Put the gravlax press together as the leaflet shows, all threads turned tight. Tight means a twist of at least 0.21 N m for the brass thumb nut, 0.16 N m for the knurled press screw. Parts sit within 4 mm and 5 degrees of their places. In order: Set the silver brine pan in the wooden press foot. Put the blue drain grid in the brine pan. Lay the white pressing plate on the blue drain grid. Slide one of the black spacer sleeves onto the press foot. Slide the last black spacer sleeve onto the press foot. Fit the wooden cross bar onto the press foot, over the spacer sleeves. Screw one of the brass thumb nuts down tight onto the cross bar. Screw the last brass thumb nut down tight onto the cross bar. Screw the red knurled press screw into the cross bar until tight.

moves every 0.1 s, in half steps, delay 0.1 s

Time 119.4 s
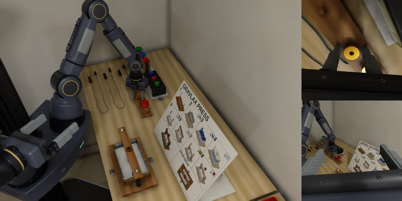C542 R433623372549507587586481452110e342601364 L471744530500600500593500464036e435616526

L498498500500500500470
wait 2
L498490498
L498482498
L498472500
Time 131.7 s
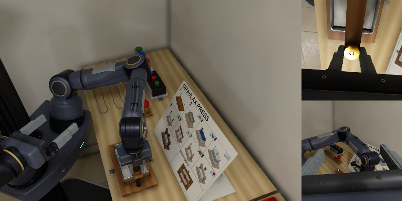C542 R433623372549507587586481452110e341601365 L475716396500600500595500533029e478656474

L498498502500476500500e500502502
L498498502500450500500
L498498502500420500500
L498498502500398500500e496484502
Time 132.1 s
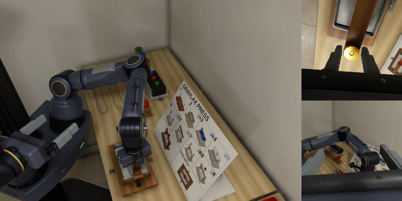C542 R433623372549507587586481452110e341602365 L475716396499600500583500555038e477656474

L498500502500390500500
L498500502500388498500e494482501
L498498502500388498500
L498498502500390500500e494482499
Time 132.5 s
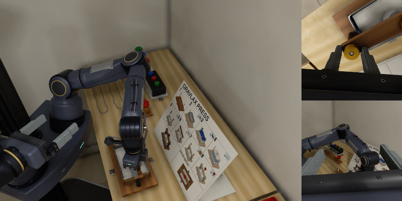C542 R433623372549507587586481452110e341601365 L475716396500600500528500596038e476652474

L500498502500390500500
L498500502500390500500
L498498500500390500500e489480495
L498498500500390500500
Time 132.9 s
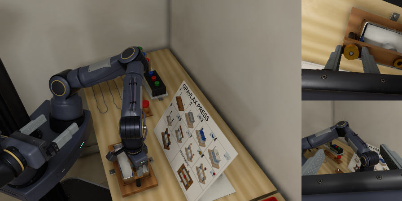C542 R433623372549507587586481452110e341601365 L475717396500600500441500580038e474647473

L500498502500390500500e489480495
L498498502500390498500
L498500502500390500500e489478493
L498498502500388500500
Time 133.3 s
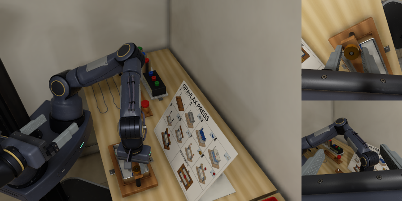C542 R433623372549507587586481452110e341601365 L475717396501600500401501513038e472642473

L500498504500388500500e487480493
L498498502500388500500
L498498502500388500500
L498498502500388500500e485478490
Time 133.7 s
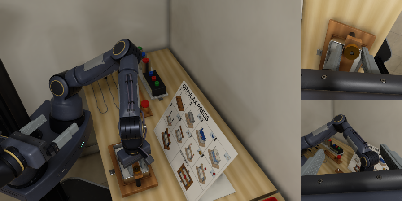C542 R433623372549507587586481452110e341602365 L475717396500600500423500437038e469637471

L498498502500386500500
L498498502500390500500
L500498502500388500500e485480488
L498498500500388500500
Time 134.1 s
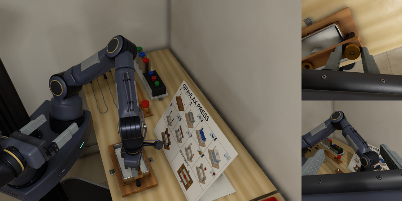C542 R433623372549507587586481452110e341601365 L475716396500600500493500400038e465631469

L498498502500388498500
L498498502500390498500e481480488
L498500502500390500500
L500498502500392500500
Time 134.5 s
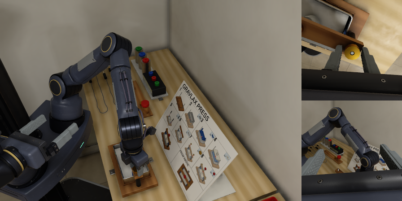C542 R433623372549507587586481452110e341601365 L475717396500600501568500427038e461627466

L498498502500408500500
L496498502500432500500e491492493
L498498502500462500500
hold
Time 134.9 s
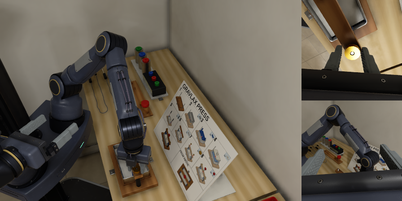C542 R433623372549507587586481452110e341601365 L475716396499600500598501479038e457624464

hold
L498500502500500500482
hold
hold
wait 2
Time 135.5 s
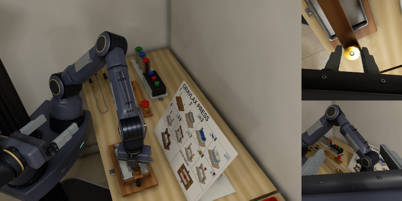C542 R433623372549507587586481452110e341601365 L475717396499600500598501481034e457624464

hold
L498498502500506500500
L498498502500526500500
L498498502500552500500
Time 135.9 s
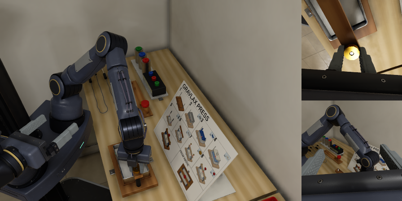C542 R433623372549507587586481452110e341601365 L475717396499600500598501481029e457624464

L498498502500580500500
L498498502500600500500e522520514
L498498502498610500500
L498498502498610500500
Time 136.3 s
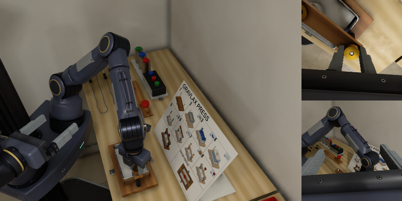C542 R433623372549507587586481452110e341601365 L475717396500600501580501440029e460626465

L498498502500610500500e522524514
L498498502500612500500
L498498502500612502500
L498498502500612502500e519526512
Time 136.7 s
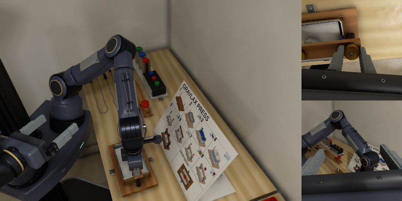C542 R433623372550507587586481452110e341601365 L475717396501600500503500400029e464631468

L498498502500612500500
L498498502500614500500
L498498502500612502500e519528510
L498498502500612502500
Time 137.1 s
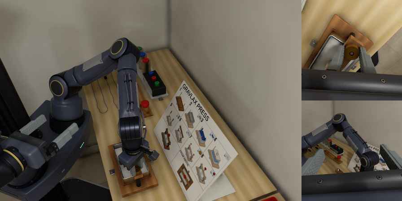C542 R433623372549507587586481452110e341601365 L475717396501600500429501430029e468635470

L498498502500612500500
L498498502498610500500e517528510
L498498502500612502500
L498498502500614502500
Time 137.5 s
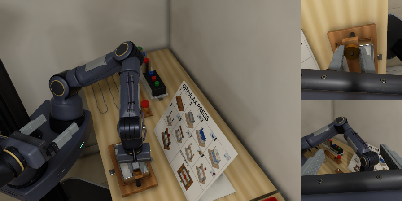C542 R433623372549507587586481452110e341601365 L475717396501600500400501493029e471641472

L498498502500614502500e513528505
L498498502500612502500
L498498502500612502500e513528505
L498498502500614500500
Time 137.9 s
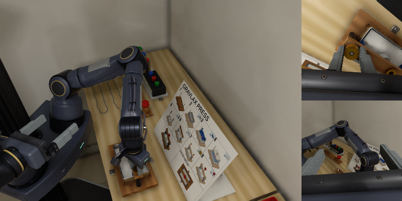C542 R433623372550507587586481452110e341602365 L475717396500600500434500575029e474646473

L498498502500612500500e510524503
L498498502500610500500
L498498502500612500500e508524501
L498498502500612502500
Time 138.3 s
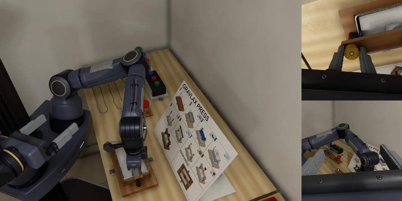C542 R433623372550507587586481452110e341601365 L475717396500600500500500600029e476651474

L498498502500612502500e508524499
L498498502500608500500
L498498502498592500500
L498498502500568500500e504516502
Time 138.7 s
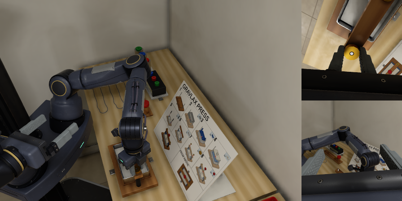C542 R433623372549507587586481452110e341601365 L475717396500600500580500561029e477655474

L498498502500538500500
hold
L498498502500502500500
hold
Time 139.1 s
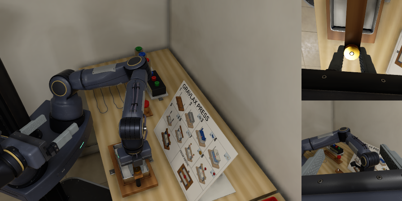C542 R433623372549507587586481452110e341601365 L475717396500600500595500533029e478658474

L498498502500500500510
hold
hold
hold
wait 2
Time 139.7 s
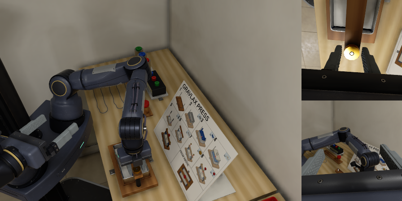C542 R433623372549507587586481452110e341601365 L475717396500600500595500532039e478657474

L498498502500496500500
L498498502500474500500
L498498502500448500500
L498498502500420500500
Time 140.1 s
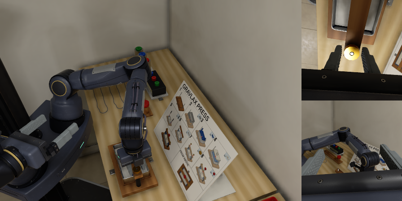C542 R433623372549507587586481452110e341601365 L475717396500600500590500545039e478657474

L498498500500402500500e496486500
L498500500500392500500
L498500502500390500500e494484501
L498498502500390498500
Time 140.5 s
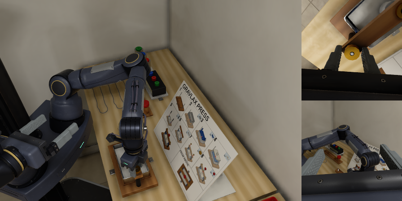C542 R433623372549507587586481452110e341601365 L475717396499600500547500589039e477653474

L498498502500388498500e494482499
L500498502500388500500
L500500502500388500500
L498498502500390500500e489478495
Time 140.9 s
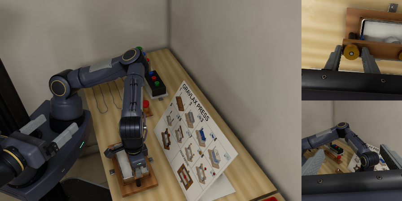C542 R433623372549507587586481452110e341601365 L475717396500600500467500594039e475649474

L498496502500388500500
L498498502500390500500e489480495
L498498502500388500500
L498500502500386500500e489478493
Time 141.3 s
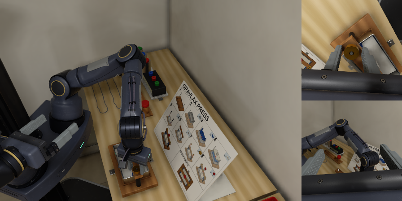C542 R433623372549507587586481452110e341601365 L475717396500600499405500531039e473644473

L498498502500388500500
L498498502500388500500e487478491
L500498502500388500500
L498498502500390500500e485480490
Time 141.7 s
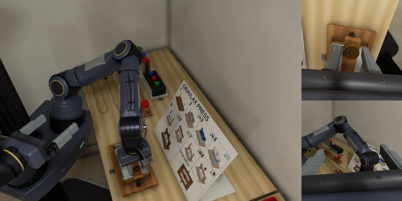C542 R433623372549507587586481452110e341601365 L475717396500600500413500451039e470638472

L498498502500388500500
L498498502502388500500
L500498502500390500500e485480488
L500498502500388498500
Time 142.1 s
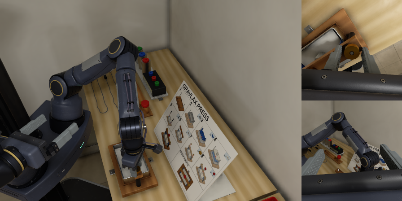C542 R433623372549507587586481452110e341602365 L475717396500600501477501403039e466633469

L498500502500392498500e485482490
L496498502500406500500
L498498502500432500500
L500498502500462500500
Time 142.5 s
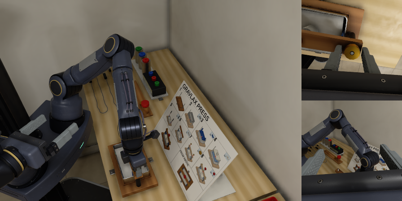C542 R433623372549507587586481452110e341601365 L475717396500600501546500411039e463629467

L498500502500486500500
hold
L498498502500500500482
hold
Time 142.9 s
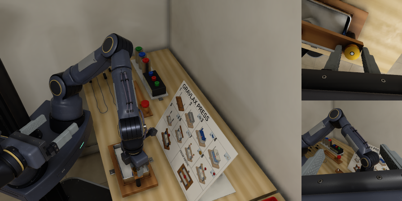C542 R433623372549507587586481452110e341601365 L475717396500600501556501417039e462628466

hold
hold
hold
hold
L498500502500504500492
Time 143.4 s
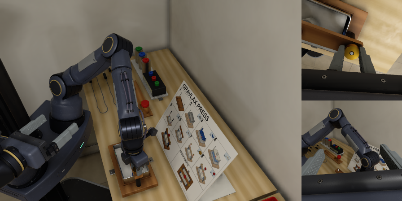C542 R433623372549507587586481452110e341601365 L475717396500600501556501417027e462628466

L498500502500524500500
L498500502500550500500
L498500502500576500500e517518510
L498500502500596500500
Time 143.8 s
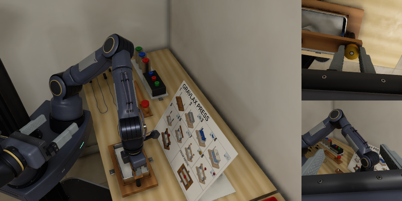C542 R433623372549507587586481452110e341601365 L475717396500600501533501406027e462629467

L498500502500602500500
L498500502500604502500e519526512
L498500502500606502500
L498500502500606500500
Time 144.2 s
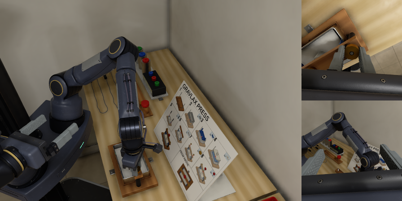C542 R433623372550507587586481452110e341601365 L475717396501600501461501408027e466633469

L498500502500608500500e519526510
L498500502500604502500
L498500502500606502500
L498500502500606502500e515528506
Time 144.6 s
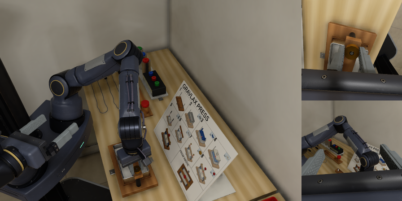C542 R433623372549507587586481452110e341601365 L475717396501600500407501462027e470638471

L498500502500608502500
L498500502500608502500
L498500502500606502500e515528504
L498500502500606502500
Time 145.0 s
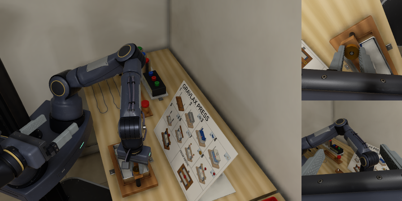C542 R433623372549507587586481452110e341601365 L475717396501600500408501539027e472643473

L498500502500604502500
L496500502500604502500e512528501
L496500502500606502500
L496500502500606502500
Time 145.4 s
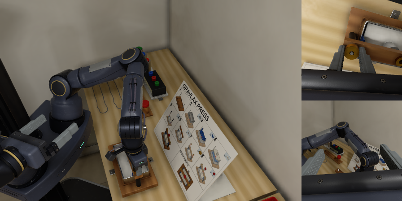C542 R433623372550507587586481452110e341601365 L475717396500600499453501588027e475648474

L496500502500606502500e508524499
L496500502500608502500
L496500502502606502500e508526497
L496500502502606500500
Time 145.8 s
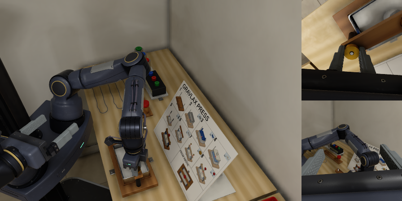C542 R433623372549507587586481452110e341602365 L475717396500600499538501592027e476652474

L496500502500606500500
L496500502500604500500e506520497
L496500502500588500500
L498500502500564500500
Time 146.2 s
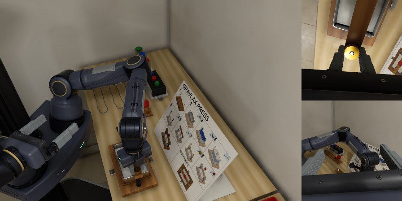C542 R433623372549507587586481452110e341602365 L475717396500600500591500541027e478656474

L498500502500536500500
hold
hold
hold
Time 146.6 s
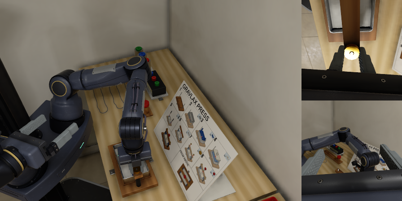C542 R433623372549507587586481452110e341602365 L475717396500600500598500520027e478658474

L498500502500500500511
L498500502500496500500
L498500502500476500500e502504498
L498500502500452500500
L498498502500424500500
L498498502500404500500e496486498
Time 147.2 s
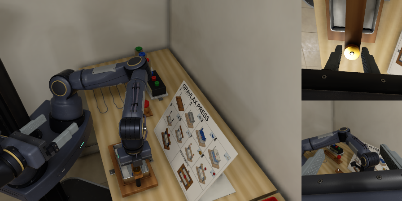C542 R433623372549507587586481452110e341601365 L475717396500600500593500536038e478657474

L498498502500396500500
L498498502500394500500
L498498500500396500500e494484499
L498498502500392500500
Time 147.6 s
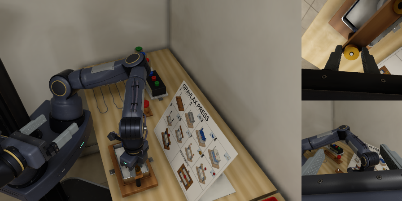C542 R433623372549507587586481452110e341601365 L475717396499600500554500584038e477653474

L500498502500394500500e494484499
L498498502500394500500
L498498502500394500500e491478495
L498498502500392500500
